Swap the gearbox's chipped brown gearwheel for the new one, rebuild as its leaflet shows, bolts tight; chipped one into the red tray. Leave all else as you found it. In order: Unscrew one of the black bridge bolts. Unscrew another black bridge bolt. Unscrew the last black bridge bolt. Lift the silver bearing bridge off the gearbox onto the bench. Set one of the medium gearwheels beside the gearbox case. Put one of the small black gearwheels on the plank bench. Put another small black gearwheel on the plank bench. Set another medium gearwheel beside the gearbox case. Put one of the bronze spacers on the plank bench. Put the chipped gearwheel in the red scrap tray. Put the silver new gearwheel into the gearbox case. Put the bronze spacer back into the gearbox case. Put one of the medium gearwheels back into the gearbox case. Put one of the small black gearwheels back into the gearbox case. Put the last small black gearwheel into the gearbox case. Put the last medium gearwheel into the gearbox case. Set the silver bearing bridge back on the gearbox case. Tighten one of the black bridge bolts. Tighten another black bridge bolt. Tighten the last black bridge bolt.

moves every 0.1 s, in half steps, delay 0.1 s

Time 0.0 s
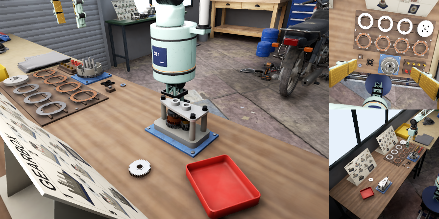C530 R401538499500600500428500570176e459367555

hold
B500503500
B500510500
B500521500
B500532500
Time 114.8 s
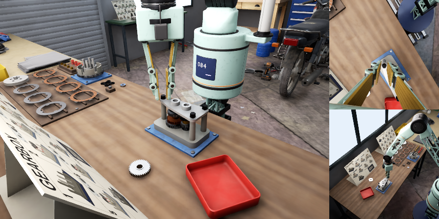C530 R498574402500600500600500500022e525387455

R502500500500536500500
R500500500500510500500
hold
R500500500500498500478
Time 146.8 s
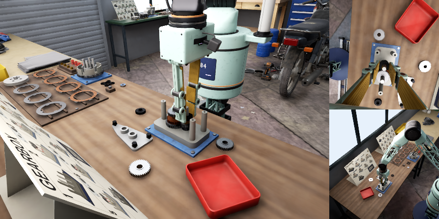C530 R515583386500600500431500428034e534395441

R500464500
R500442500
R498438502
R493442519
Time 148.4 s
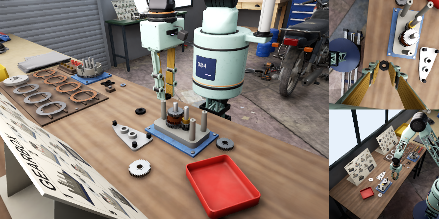C530 R500588426501600499431500428034e516390455

R498552502500500502513
R500526500
hold
R500500500
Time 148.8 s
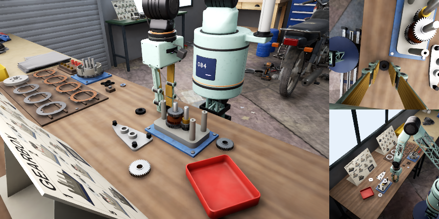C530 R499599427500600500431500428039e511399447

hold
hold
hold
R500484500
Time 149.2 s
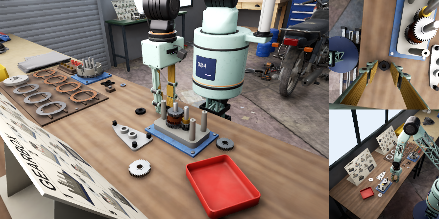C530 R499599427500600500431500428047e511399447

R500464500500500500514
R501432494
R504412485
R509398468
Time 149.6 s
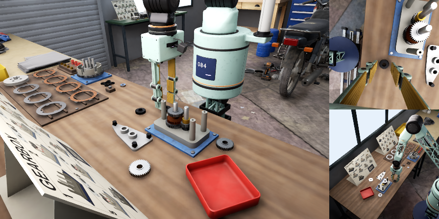C530 R499592427500600500431500428056e514393452

R512400451
R517416428
R522434413
R526462398
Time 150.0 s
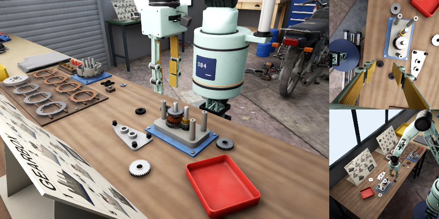C530 R502572418499600500431499428061e526381462

R525484395
R522512411
R516536435
R508554464
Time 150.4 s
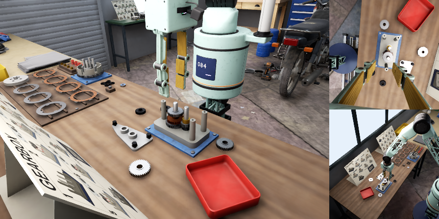C530 R506568398499600502431501428061e532384455

R504564485
R502558498
R500546502
R500524502
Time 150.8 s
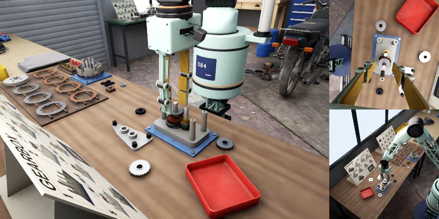C530 R507579393500600501431501428061e529392446

R500508500
hold
R502500500500500500460
R500500500500500500460
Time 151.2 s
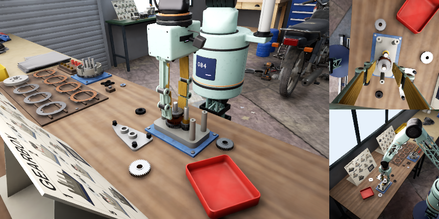C530 R507582393500600500431500428061e529394444

R500500500500500500460
R500502500500500500460
R500502500500500500460
R500502500500500500490
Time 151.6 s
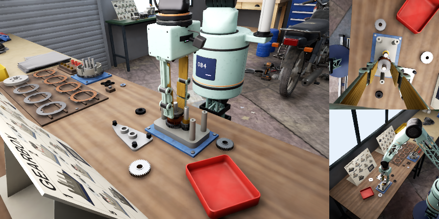C530 R507582393500600500431500428046e529394444

R500502500500500500490
R500502500500500500490
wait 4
R500484500
R500466500
R500442502
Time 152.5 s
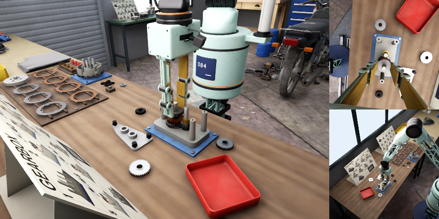C530 R507581393500600500431500428046e529393445

R498434502
R490436512
R476448524
R454472542
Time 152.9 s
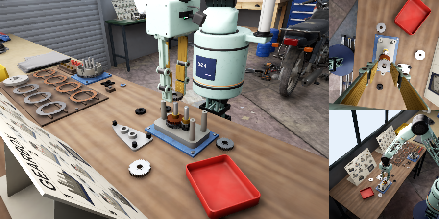C530 R506568395499600500431499428046e532386453

R437498559
R431532564
R437560559
R451584547
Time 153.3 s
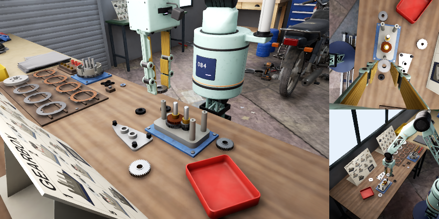C530 R494570407501600499431500428046e524383460

R463598534
R479602522
R490598512
R497578505
